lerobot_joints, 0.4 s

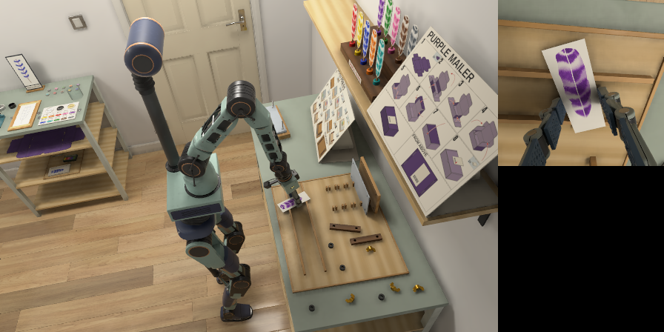R joints 18 32 11 138 3 -1 -32, 401 -27 38, 21 6 -98, -32 95 -1, 50. Torso joints 427. Base. Camera 222 -1045 1399, 0 68 -73, 98 -14 -12
{"j1.pos": 18.1, "j2.pos": 32.3, "j3.pos": 10.7, "j4.pos": 137.8, "j5.pos": 3.4, "j6.pos": -1.0, "j7.pos": -31.6, "grip.pos": 36, "t1.pos": 426.5, "forward.pos": 0.0, "left.pos": 0.0, "turn_left.pos": 0.0}

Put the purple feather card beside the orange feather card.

{"j1.pos": 7.1, "j2.pos": 23.5, "j3.pos": 5.2, "j4.pos": 139.0, "j5.pos": 9.1, "j6.pos": 5.2, "j7.pos": -23.5, "grip.pos": 33, "t1.pos": 426.4, "forward.pos": 0.0, "left.pos": 0.0, "turn_left.pos": 0.0}
